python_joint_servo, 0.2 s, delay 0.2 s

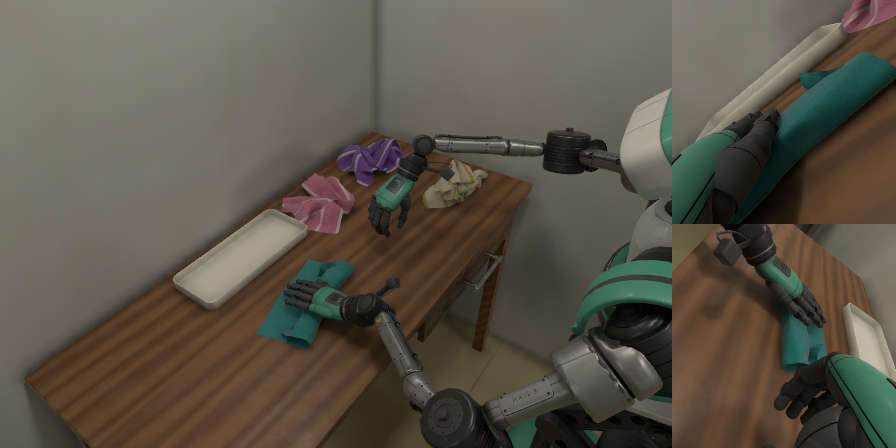R joints 79 32 -69 65 96 -65 -47, 620 -112 863, 0 -1 -100, 31 95 -1, 32, tips 15 23 124, 21 70 125, 4 71 125, -12 71 122, -27 72 109. L joints 53 35 -65 82 5 -40 64, 663 147 752, 36 -4 -93, -93 8 -36, 28, tips 50 -105 74, 27 -143 97, 4 -153 102, -18 -144 98, -40 -123 85. Torso joints 222. Base. Camera 132 814 1708, 46 -64 -62, -83 -56 -4
right.servo_j([1.373, 0.559, -1.202, 1.137, 1.684, -1.143, -0.828])
right.gripper.move(0.032)
right.move_thumb(0.015, 0.023, 0.124)
right.move_index(0.021, 0.070, 0.125)
right.move_middle(0.004, 0.071, 0.125)
right.move_ring(-0.012, 0.071, 0.122)
right.move_little(-0.027, 0.072, 0.109)
left.servo_j([0.928, 0.619, -1.135, 1.428, 0.084, -0.703, 1.118])
left.gripper.move(0.028)
left.move_thumb(0.050, -0.105, 0.074)
left.move_index(0.027, -0.143, 0.097)
left.move_middle(0.004, -0.153, 0.102)
left.move_ring(-0.018, -0.144, 0.098)
left.move_little(-0.040, -0.123, 0.085)
torso.move(0.222)
base.move(0.000, 0.000, 0.000)

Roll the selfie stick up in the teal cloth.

right.servo_j([1.373, 0.560, -1.202, 1.139, 1.684, -1.143, -0.827])
right.move_index(0.021, 0.071, 0.125)
right.move_little(-0.028, 0.073, 0.110)
left.servo_j([0.946, 0.635, -1.130, 1.468, 0.121, -0.748, 1.091])
left.gripper.move(0.030)
left.move_thumb(0.051, -0.104, 0.076)
left.move_index(0.026, -0.143, 0.098)
left.move_little(-0.040, -0.122, 0.086)
